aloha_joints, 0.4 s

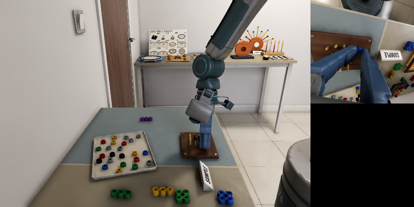R joints 22 20 131 23 37 -40, 396 -87 36, 0 25 -97, 2 97 25, 16. Torso joints 72. Base. Camera 426 544 432, 19 -91 -38, -98 -19 -3
[0.389, 0.354, 2.282, 0.400, 0.644, -0.706, 0.18, 0.072, 0.000, 0.000, 0.000]

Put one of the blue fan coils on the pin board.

[0.385, 0.354, 2.283, 0.401, 0.644, -0.703, 0.35, 0.072, 0.000, 0.000, 0.000]
